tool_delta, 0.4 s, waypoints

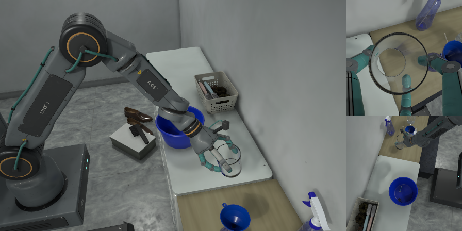R 128 665 575, 63 73 -26, -58 22 -78, 67, tips 0 -59 149, 26 21 146, -24 20 145. Camera 1578, -4 62 78, 100 6 0

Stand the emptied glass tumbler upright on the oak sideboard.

R466534585493491462485t500522499i489487495m510486495
